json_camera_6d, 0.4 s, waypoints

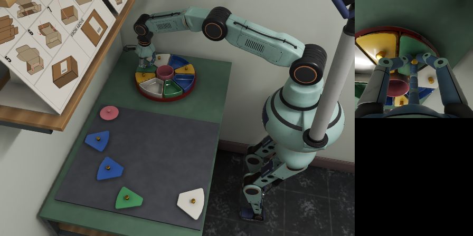R -159 -266 1676, -5 56 83, 37 -76 54, 9, tips 0 -12 145, 12 7 146, -11 6 146. Base. Camera 1177, 0 -64 -77
{"arm": {"position": [-0.159, -0.266, 1.676], "rotation": [-0.927, -0.334, 0.169, 0.371, -0.758, 0.537], "gripper": 0.009, "thumb": [0.000, -0.012, 0.145], "index": [0.012, 0.007, 0.146], "middle": [-0.011, 0.006, 0.146]}, "base": [0.000, 0.000, 0.000]}

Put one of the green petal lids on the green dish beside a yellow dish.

{"arm": {"position": [-0.159, -0.265, 1.676], "rotation": [-0.927, -0.334, 0.169, 0.371, -0.758, 0.537], "gripper": 0.019, "thumb": [0.000, -0.016, 0.145], "index": [0.016, 0.009, 0.147], "middle": [-0.015, 0.008, 0.146]}, "base": [0.000, 0.000, 0.000]}
